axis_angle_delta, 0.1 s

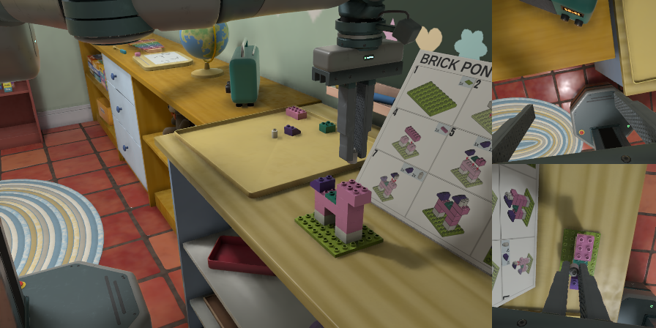R 557 -664 153, 0 1 -100, -100 1 0, 14. L 489 183 317, 0 0 -100, 0 -100 0, 128. Base. Camera 133 -1222 442, 36 84 -41, 91 -41 -5

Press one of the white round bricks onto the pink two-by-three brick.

right position: -0.7 -2.8 -1.6; rotation: -0.44 0.07 0.90 0.9; gripper: 0.0
left position: 0.0 0.0 0.0; rotation: -0.95 0.30 0.04 0.1
base: 0.0 0.0 0.0
